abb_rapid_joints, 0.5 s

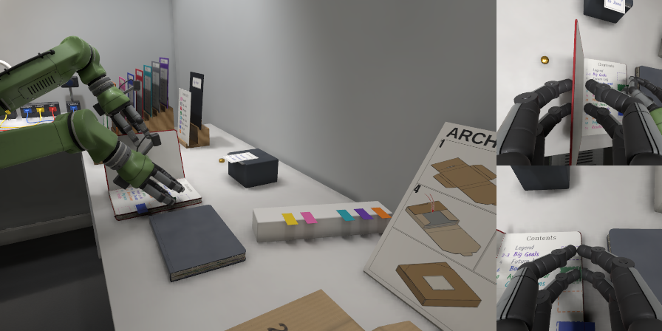R joints -38 -27 76 41 -15 -63 156, 558 40 42, 72 1 -69, 1 -100 -1, 0, tips 18 -10 146, 18 5 146, -18 8 147, -18 -6 145. L joints 15 -36 78 74 55 -110 121, 520 225 137, 48 -23 -85, 3 -96 27, 15, tips 18 15 147, 18 -15 146, -18 -15 146, -18 15 146. Torso joints 683. Base. Camera 386 -660 379, 44 82 -35, 88 -47 2
T_ROB_R: MoveAbsJ [-38.1,-27.3,75.7,40.9,-15.1,-63.5,155.6], vmax, fine, tool0;
T_ROB_R: g_MoveTo 0.0;
T_ROB_R: Set_thumb [18.4,-10.4,146.1];
T_ROB_R: Set_index [18.4,5.2,146.0];
T_ROB_R: Set_middle [-18.4,8.2,146.8];
T_ROB_R: Set_ring [-18.4,-5.6,145.2];
T_ROB_L: MoveAbsJ [14.8,-35.8,77.7,73.6,55.4,-109.6,120.6], vmax, fine, tool0;
T_ROB_L: g_MoveTo 14.5;
T_ROB_L: Set_thumb [18.4,15.2,146.8];
T_ROB_L: Set_index [18.4,-15.3,146.4];
T_ROB_L: Set_middle [-18.4,-14.6,146.2];
T_ROB_L: Set_ring [-18.4,14.8,146.3];
Set_torso [683.3];
Set_base [0.0,0.0,0.0];

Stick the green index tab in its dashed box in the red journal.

T_ROB_R: MoveAbsJ [-37.0,-28.4,75.7,41.4,-14.8,-62.6,154.3], vmax, fine, tool0;
T_ROB_R: g_MoveTo 37.4;
T_ROB_R: Set_thumb [18.4,-26.5,146.1];
T_ROB_R: Set_index [18.4,26.8,147.1];
T_ROB_R: Set_middle [-18.4,33.4,146.0];
T_ROB_R: Set_ring [-18.4,-35.9,147.0];
T_ROB_L: g_MoveTo 14.2;
T_ROB_L: Set_thumb [18.4,15.4,146.8];
T_ROB_L: Set_index [18.4,-14.8,146.3];
T_ROB_L: Set_middle [-18.4,-14.7,146.4];
T_ROB_L: Set_ring [-18.4,14.9,146.3];
